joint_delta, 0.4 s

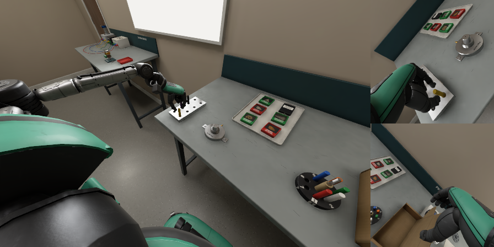R joints 124 77 -67 106 -89 103 -151, 419 -356 1252, 0 0 -100, 100 -1 0, 70, tips 15 4 125, 21 89 126, 4 89 125, -12 90 122, -27 88 109. L joints 74 86 -72 108 98 -49 -19, 485 344 922, 0 -1 -100, -81 58 -1, 10, tips 15 -29 124, 16 -65 125, 6 -43 74, -10 -40 66, -21 -39 60. Torso joints 240. Base. Head 33 40. Camera 127 46 1292, 55 42 -72, 54 -84 -7

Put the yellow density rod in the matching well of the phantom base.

R500500500500500500500501t500500500i500500500m500500500r500500500l499503499 L497500498500499505499494t500494501i500506501m500499500r501500500l500499500 B500500500
